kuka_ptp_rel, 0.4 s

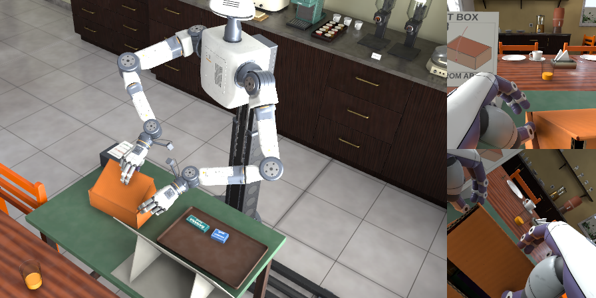R joints 78 10 -115 90 8 -53 88, 585 89 139, 40 2 -92, 76 55 35, 65, tips 15 6 124, 23 86 126, 7 86 126, -10 41 65, -22 39 59. L joints 12 40 -42 98 -34 -41 124, 599 235 101, 64 -36 -68, -72 -58 -37, 21, tips 19 -32 123, 24 -67 125, 7 -68 125, -10 -40 66, -21 -39 60. Torso joints 810. Base. Camera 1167 1436 1445, -48 -62 -62, -82 57 7

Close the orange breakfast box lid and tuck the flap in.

R: PTP_REL {A1 -2.24, A2 4.54, A3 -1.43, A4 6.82, A5 -8.15, A6 -3.67, A7 3.98}
R: GRIP(60.0)
R: SET_thumb({thumb_x -0.4, thumb_y 1.5, thumb_z 0.9})
R: SET_ring({ring_x 0.0, ring_y -0.8, ring_z 1.1})
L: PTP_REL {A1 -0.09, A2 0.06, A3 0.03, A4 0.16, A5 -0.03, A6 -0.07, A7 0.01}
L: GRIP(39.0)
L: SET_thumb({thumb_x -2.3, thumb_y 3.4, thumb_z 0.2})
